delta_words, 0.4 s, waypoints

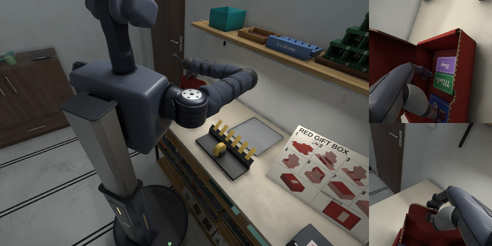R 33 548 1032, -22 93 29, 53 -13 84, 0, tips 14 46 122, 24 58 124, 5 58 124, -10 43 56, -22 41 51. L 18 754 962, -17 93 33, -94 -6 -33, 84, tips 15 2 126, 24 -97 126, 6 -98 126, -10 -40 65, -22 -39 58. Base. Camera 807, 2 67 74, 100 -2 0

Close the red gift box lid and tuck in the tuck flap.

R down 2 away 1 tipaway 0t503525486i498487494m500486493r500500500l501499501 L left 16 down 8 away 11 tipaway 3 ccw 28 tipright 1 open 8t500505499i500497499m500498499r500500500l500500501 B500500500
